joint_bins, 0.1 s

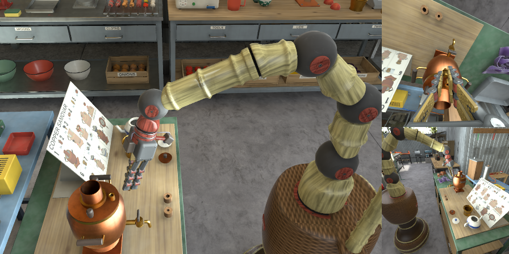R joints -8 2 37 78 11 47 -30, 675 131 287, 28 18 -94, -53 85 1, 12. Torso joints 151. Camera 458 771 1072, 4 -76 -65, -100 -8 3

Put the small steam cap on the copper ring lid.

125 134 124 121 125 133 134 1 128
